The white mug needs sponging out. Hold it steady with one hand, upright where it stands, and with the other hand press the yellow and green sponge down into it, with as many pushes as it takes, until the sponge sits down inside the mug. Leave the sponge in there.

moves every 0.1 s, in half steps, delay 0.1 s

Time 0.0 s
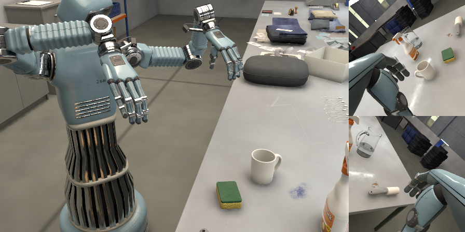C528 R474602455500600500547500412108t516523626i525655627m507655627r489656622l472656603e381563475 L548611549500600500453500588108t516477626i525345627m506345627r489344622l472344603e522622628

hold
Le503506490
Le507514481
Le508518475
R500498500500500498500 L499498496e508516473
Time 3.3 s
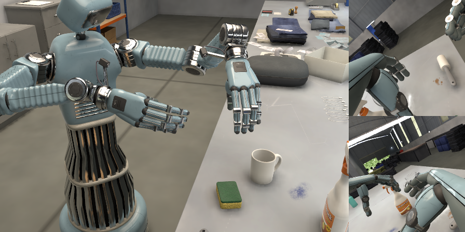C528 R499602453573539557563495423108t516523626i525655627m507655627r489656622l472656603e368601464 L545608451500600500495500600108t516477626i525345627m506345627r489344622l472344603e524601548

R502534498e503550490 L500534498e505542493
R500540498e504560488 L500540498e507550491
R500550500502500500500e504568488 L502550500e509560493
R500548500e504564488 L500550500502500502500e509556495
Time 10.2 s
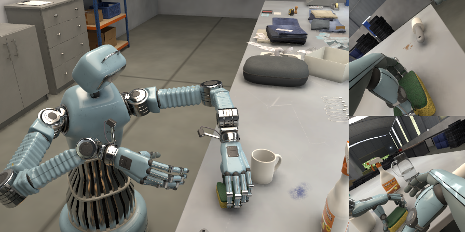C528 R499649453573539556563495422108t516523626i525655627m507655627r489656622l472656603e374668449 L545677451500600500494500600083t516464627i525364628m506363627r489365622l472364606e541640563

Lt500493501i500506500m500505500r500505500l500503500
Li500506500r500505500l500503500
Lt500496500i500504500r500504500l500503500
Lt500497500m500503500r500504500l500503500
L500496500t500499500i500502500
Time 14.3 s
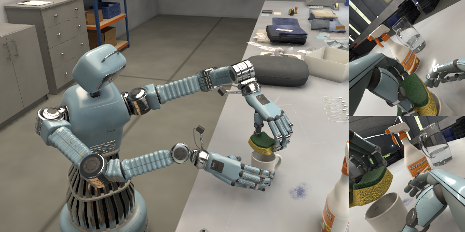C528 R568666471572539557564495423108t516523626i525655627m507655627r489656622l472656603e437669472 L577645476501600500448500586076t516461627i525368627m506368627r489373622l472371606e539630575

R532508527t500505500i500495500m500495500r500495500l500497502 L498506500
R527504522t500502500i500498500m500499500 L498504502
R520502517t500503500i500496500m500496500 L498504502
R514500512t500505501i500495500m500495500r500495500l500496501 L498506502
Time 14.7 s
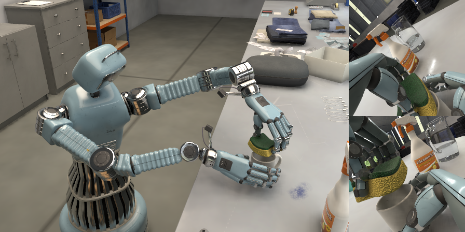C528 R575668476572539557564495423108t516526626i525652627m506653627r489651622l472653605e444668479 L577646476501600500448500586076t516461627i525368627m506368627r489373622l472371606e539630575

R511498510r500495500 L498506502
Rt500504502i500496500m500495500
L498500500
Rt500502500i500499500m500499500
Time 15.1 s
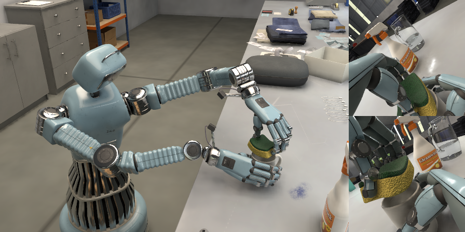C528 R578668478572539557564495423099t516531628i525646627m506646627r489646622l472649606e446667482 L577647477501600500448500586076t516461627i525368627m506368627r489373622l472371606e539630576

Rt500504501i500498501m500500501r500495500l500495500
Rt500502499i500495500m500495500
Rt500511499i500489500m500488500r500488500l500489500
Ri500489500m500489500r500495500l500495500
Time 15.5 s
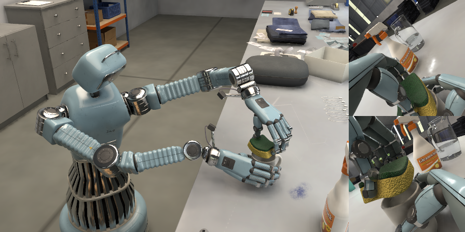C528 R577668478572539557563495423089t516535628i525639628m506640627r489639622l472641607e446667482 L577647476501600500448500586076t516461627i525368627m506368627r489373622l472371606e539630576

Rt500503499i500495500m500495500r500495500l500496500
Rt500496499i500499500m500499500r500499500l500497499
Rt500500501i500496501m500498500
Rt500505501i500495501m500497500r500498500
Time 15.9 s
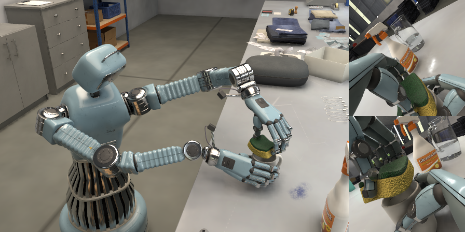C528 R577668478572539557563495423086t516535627i525637628m506637627r489637622l472635606e446667482 L577647476501600500448500586076t516461627i525368627m506368627r489373622l472371606e539630576

Rt500507502
Ri500495500 L498510500
L498520500
Rm500497500r500498501 L500520502
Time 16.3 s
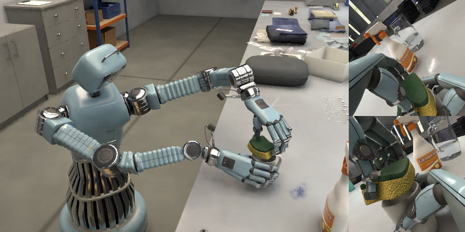C528 R577668478572539557563495423082t516538628i525636628m506636627r489637622l472635606e446667482 L577649476501600500448500586076t516461627i525368627m506368627r489373622l472371606e539631576

L500514502
L498506500
hold
hold
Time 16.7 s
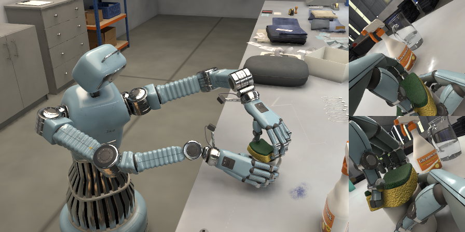C528 R577668478572539557563495423082t516538628i525636628m506636627r489636623l472635606e446667482 L577652476501600500448500586076t516461627i525368627m506368627r489373622l472371606e539631577

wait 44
Rt501504500i499495501r500499500
hold
hold
hold
hold
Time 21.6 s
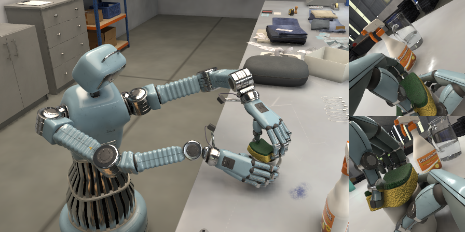C528 R577668478572539557563495423083t517537628i524636628m506636627r489636623l472635606e446667482 L577652476501600500448500586076t516461627i525368627m506368627r489373622l472371606e539631577

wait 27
Rt499506501
hold
hold
hold
hold
hold
hold
hold
hold
hold
hold
hold
hold
Lt500500501i500499501m500499501r500498501l500497501
Lt500505502i500492501m500492501r500490501l500486503
Lt500509500i500486500m500485500r500485500l500479501
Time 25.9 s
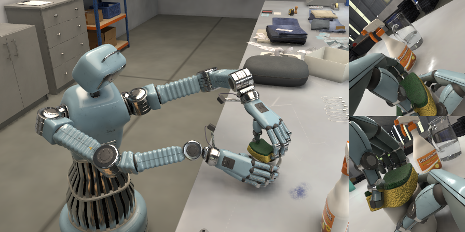C528 R577668478572539557563495423082t516538628i524636628m506636627r489636623l472635606e446667482 L577652476501600500448500586078t516462627i525367627m506367627r489372622l472370607e539631577

Lt500508498i500487499m500486499r500482499l500482497
Lt500508496i500490499m500490499r500486499l501494497
Lt500506497i500496500m500497500r500493500l501499499
Lt500501500
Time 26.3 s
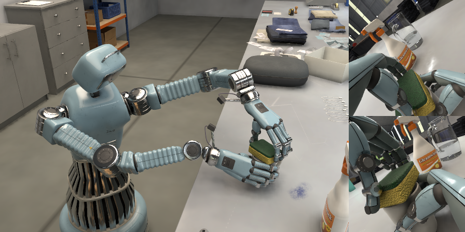C528 R577668478572539557563495423082t516538628i524636628m506636627r489636623l472635606e446667482 L577652476501600500448500586105t516472626i525351627m506351627r489351622l472348606e539631577

Lt500498501i500502500m500501500r500501500
L498490502t500504499i500495500m500494500r500495500l499497497
L497476504t500506499m500494500
L495458509l500497498
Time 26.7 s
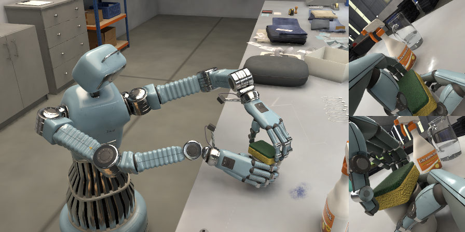C528 R577668478572539557563495423082t516538628i524636628m506636627r489636623l472635606e446667482 L577651477501600500448500586107t516472627i525349627m506349627r489349622l472347605e539631577

L490446515t500502500l501501501
L487446518503498505500l501501501
L489456521511494508500l500499500
L489468519518492513500e493476463
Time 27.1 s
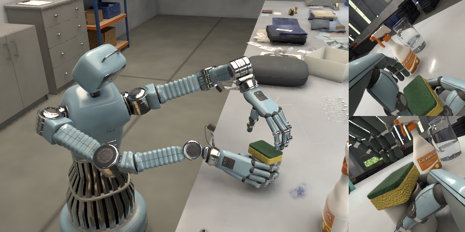C528 R577668478572539557563495423082t516538628i524636628m506636627r489637623l472635606e446667482 L575641480499600501448499585108t516477627i525345627m507345627r489345622l473346604e539629576

L491478517524490518500e491474450
L491482517526488518500e490478444
L491488517526486518500e489478440
L491490517526488516500
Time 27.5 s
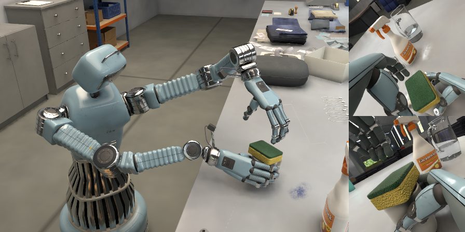C528 R577668478572539557563495423082t516538628i524636628m506636627r489637623l472635606e446667482 L573636484486598516443479579108t516477627i525345627m507345627r489344622l472345604e537624566

L491492517524490516500
L491494517520490513500
L492494515517492511500
L494496511513494508500
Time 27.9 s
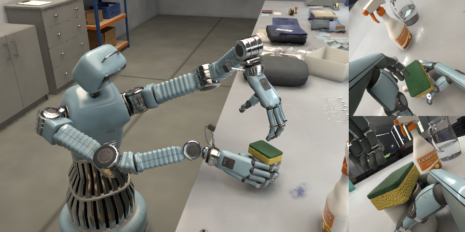C528 R577668478572539557563495423082t516538628i524636628m506636627r489637623l472635606e446667482 L570634489472591531441459569108t516477627i525345627m507345627r489344622l472345604e534619555

L495498509509496505500
L495498505506498503500
L498498502
L500500500502500500500
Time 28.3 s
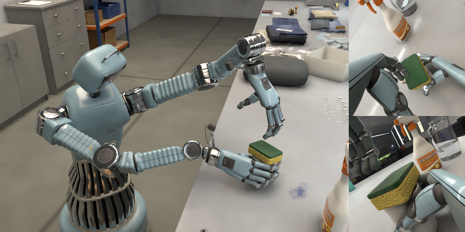C528 R577668478572539557563495423082t516538628i524636628m506636627r489637623l472635606e446667482 L569633491467587536441451564108t516477627i525345627m507345627r489344622l473345604e532617551

hold
hold
hold
hold
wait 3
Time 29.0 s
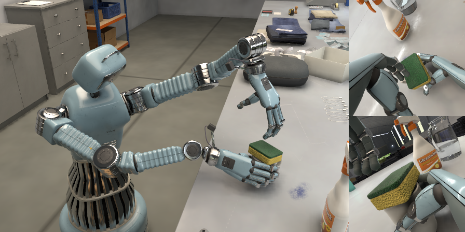C528 R577668478572539557563495423082t516538628i524636628m506636627r489637623l472635606e446667482 L569633491466587537441450563108t516477627i525345627m507345627r489344622l473345604e532617550

Lt507496501i500496498m500499500
Lt536473500i501482492m500491499r500494499
Lt559442483i502468480m499463490r498479493l496496496
Lt552419456i503462469m498455482r495467484l490487486
Lt512415439i503471470m498455468r493464476l486482477
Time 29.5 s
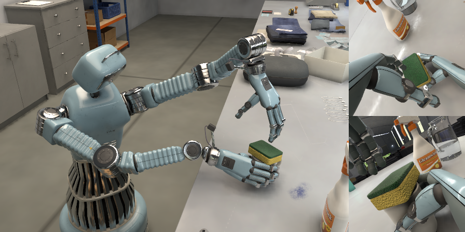C528 R577668478572539557563495423082t516538628i524636628m506636627r489637623l472635606e446667482 L569633491466587537441450563102t568436620i527318613m506318622r487329618l470344603e532617550

Lt483440452r494474476l487483476
Lt478471477i501495491m500491489r497489487l493493489
Lt488491495i501501500m500502502r499496493l497497495
Lt493501506i502509513m500537533r501512514l499502502
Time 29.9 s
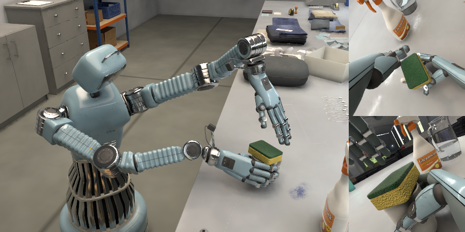C528 R577668478572539557563495423082t516538628i524636628m506636627r489637623l472635606e446667482 L569633491466587537441450563056t564363563i529296588m505285596r481297593l458329586e532617550

Lt490508515i503517523m500608536r504573540l503529523
Lt482513518i502530532m501640483r509630511l515585522
Lt476512514i500521521m502603438r508621452l520606479
Lt483509507i500513511r506563433l513574449
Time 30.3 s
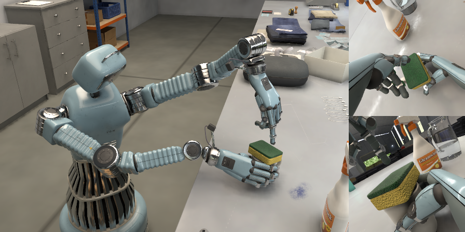C528 R577668478572539557563495423082t516538628i524636628m506636627r489637623l472635606e446667482 L569633491466587537441450563000t545370582i531324620m506432595r490429605l471418606e532617550

Lt491511503i501505504r501513460l509525456
Lt498512501i502504503m500500493r500501489l503502479
Lt497512497i500506504r500500497
L498504498r500500498l500499496
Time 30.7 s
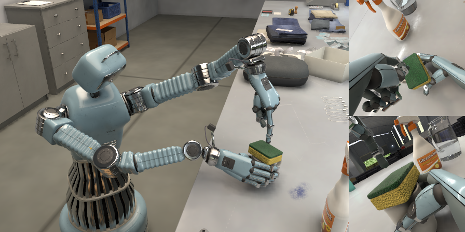C528 R577668478572539557563495423082t516538628i524636628m506636627r489637623l472635606e446667482 L569633491466587537441450563000t537376585i532328624m506437570r491442564l479443560e532617550

L499512494t498503501l501500498
L499522496i500501501
L498530500i500501501
L497536504
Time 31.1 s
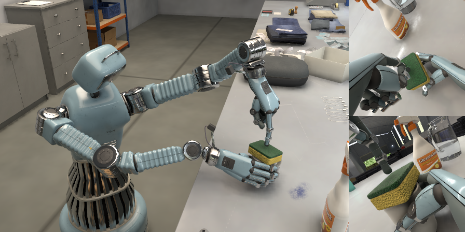C528 R577668478572539557563495423082t516538628i524636628m506636627r489637623l472635606e446667482 L569637490467587537441450563000t534382586i531332627m506437569r491442563l479443557e533619551

L497538508t500499500
L499540508
L499544504i500501500
L500548502
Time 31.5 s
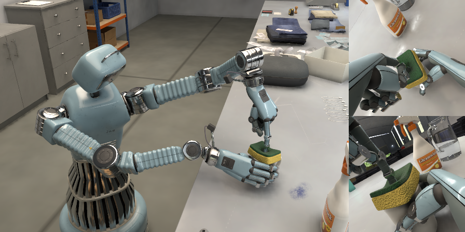C528 R577668478572539557563494423082t515538628i524636628m506636627r489637623l472635606e446667482 L569644491467588536440452564000t534381586i532332627m506437569r491442563l479443557e536624557

L500552502
L500552502i500501501
L500550502
L500548502
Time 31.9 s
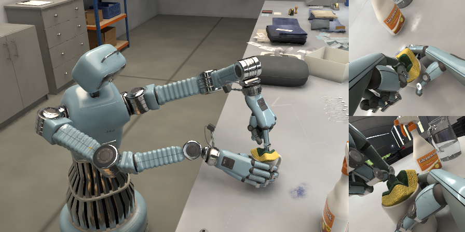C528 R577668478572539557563494423082t515538628i524636628m506636627r489637623l472635606e446667482 L569653491468588534440453565000t534381586i532332626m506437569r491442563l479443557e538628562

L500540502
L498526500i501501501
L498518500i501500500
L498512498e499496496
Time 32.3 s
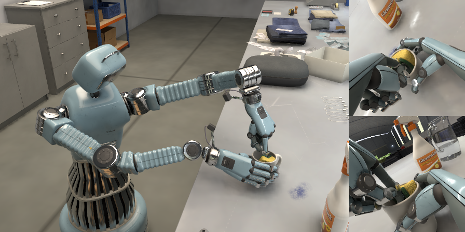C528 R577668478572539557563495423082t515538628i524636628m506636627r489637623l472635606e446667482 L569659492467588535440452564000t534381586i531335628m506437569r491442563l479443557e539630564

L498508498i502499499
L498498498i502498498
L498484500i502497498
L496466497
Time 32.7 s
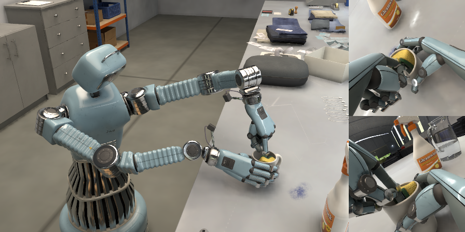C528 R577668478572539557563495423082t515538628i524636628m506636627r489637623l472635606e446667482 L569659492467587536440451563000t534381586i531336628m506437569r491442563l479443557e539630565

L496450497i502496498
L497436495i502496497
L497428495i503495497
L496432497
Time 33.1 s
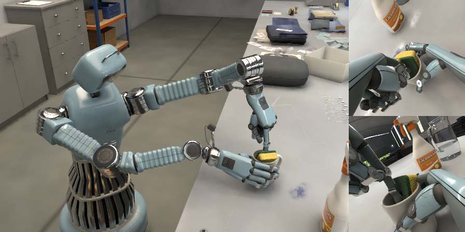C528 R577668477572539557563495423082t516538628i524636628m506636627r489637623l472635606e446667482 L569648492466586537440450563000t534381586i531335628m506437569r491442563l479443557e538626560

L498440498
R498500500 L498448498i501497498
L498458500
L498472502i499501501
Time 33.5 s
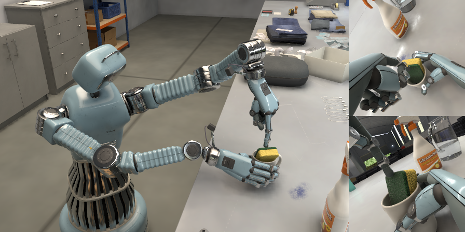C528 R577668478572539557564495423082t516538628i524636628m506636627r489637623l472635606e446667482 L569635491466587537441450563000t534381586i534330625m506437569r491442563l479443557e533619551

Li498503502
hold
hold
hold
hold
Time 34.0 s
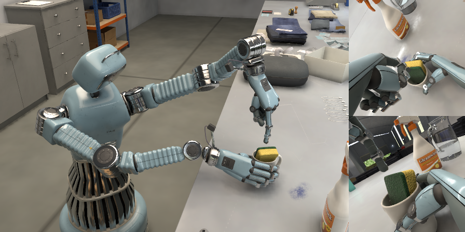C528 R577668478572539557564495423082t516538628i524636628m506636627r489637623l472635606e446667482 L569634491466587537441450563000t534381586i532333627m506437569r491442563l479443557e533619551

R500500500
L498500498
hold
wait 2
L500498498
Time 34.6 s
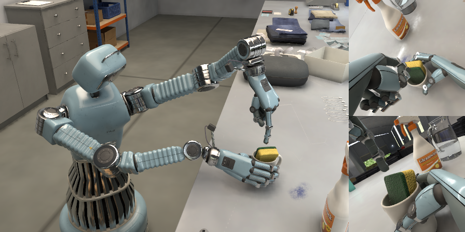C528 R577668478572539557563495423082t516538628i524636628m506636627r489637623l472635606e446667482 L569634491466587537441450563000t534381586i532333627m506437569r491442563l479443557e533619551

Rt499504500 L501498490
L505498482
L508500475
L508506473
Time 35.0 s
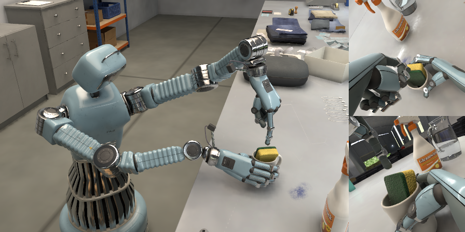C528 R577668478572539557563495423083t515537627i524636628m506636627r489637623l472635606e446667482 L570634488466587537441450563000t534381586i532333627m506437569r491442563l479443557e530617546

L504520484
L502534502
L498538514e526526544
L496538516
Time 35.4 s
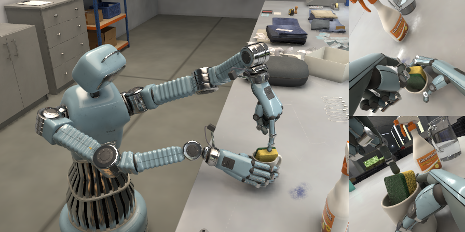C528 R577668478572539557563495423083t515537627i524636628m506636627r489637623l472635606e446667482 L571639486467587537441450563000t534381586i532333627m506437569r491442563l479443557e532620546

R498498500 L494540513
L496542512
L497538510
R500500500 L497534506
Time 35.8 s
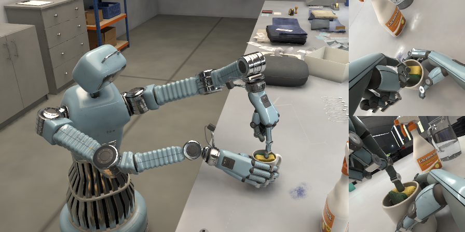C528 R577668478572539557563495423083t515537627i524636628m506636627r489637623l472635606e446667482 L570649489467587536440451564000t534381586i532333627m506437569r491442563l479443557e537626557

R500500500 L497532504
L497530504
L499524504
L499520504i499502501
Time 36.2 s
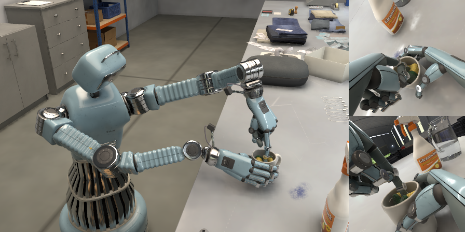C528 R577668478572539557563495423083t515537627i524636628m506636627r489637623l472635606e446667482 L569654489468588535440452564000t534381586i533331626m506437569r491442563l479443557e538628560

L499514504
L499508504i499503502
L500496502i498504502
L500484502i498504503
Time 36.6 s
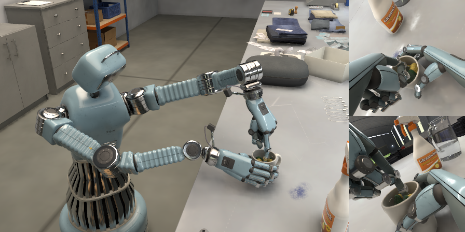C528 R577668478572539557563495423083t515537627i524636628m506636627r489637623l472635606e446667482 L569654489468588535440452565000t534381586i533331626m506437569r491442563l479443557e538629561

L499472504i498504503
L500460502
L498452502
L498448502
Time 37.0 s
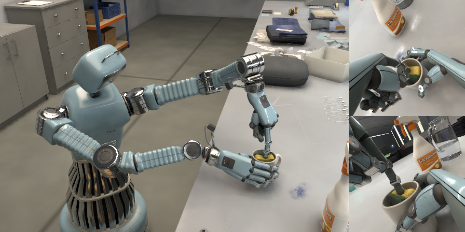C528 R577668478572539557563495423083t515537627i524636628m506636627r489637623l472635606e446667482 L570646490467587536441451564000t534381586i531335628m506437569r491442563l479443557e536625556

Rt501505501i500495500 L498450500
L498456500i501498499
L498464500
L498472500
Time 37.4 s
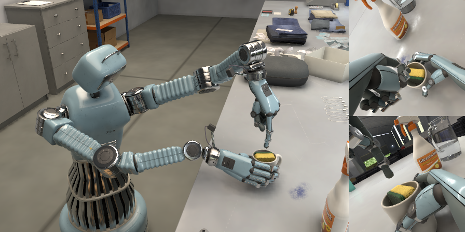C528 R577668478572539557563495423083t515537627i525636628m506636627r489637623l472635606e446667482 L570637490466587537441450563000t534381586i531334628m506437569r491442563l479443557e534621551

L498484500500500500500i501499499
hold
hold
hold
hold
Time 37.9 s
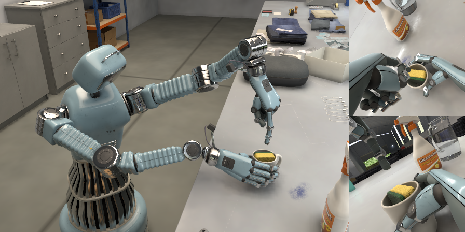C528 R577668478572539557563495423083t515537627i525636628m506636627r489637623l472635606e446667482 L569634490466587537441450563000t534381586i532333627m506437569r491442563l479443557e532618549

hold
hold
L500500502
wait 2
L498498500
Rt500504501i500496500m500498500r500499500
Rt500501500i500499500m500499500
Rt500499501i500501500m500501500r500501500l500501500
Rt500498501i500503500m500503500r500503500l500504500
